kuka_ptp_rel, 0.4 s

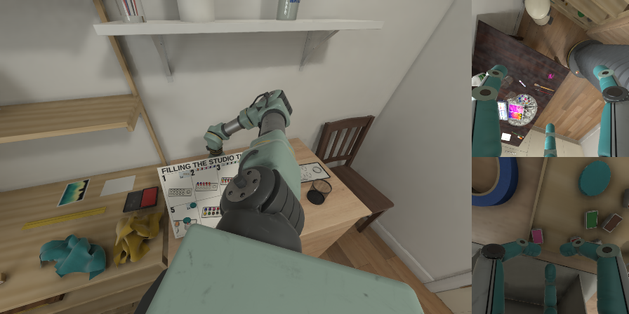R joints 54 92 -90 94 -108 63 -34, 285 -603 53, 1 0 -100, -94 -34 -1, 33, tips 0 -24 132, 21 12 133, -21 12 133. L joints -11 141 10 101 -68 92 -103, 398 389 466, 0 0 -100, 0 -100 0, 142, tips 0 82 147, 71 -41 147, -71 -41 147. Torso joints 440. Base. Head -74 42. Camera 46 -82 682, 20 -71 -67, -96 -27 0

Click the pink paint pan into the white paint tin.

R: PTP_REL {A1 -0.80, A2 -2.37, A3 0.06, A4 -2.02, A5 -0.05, A6 -0.55, A7 0.38}
R: GRIP(32.9)
L: PTP_REL {A1 0.16, A2 -0.04, A3 -0.05, A4 0.13, A5 -0.03, A6 0.00, A7 0.04}
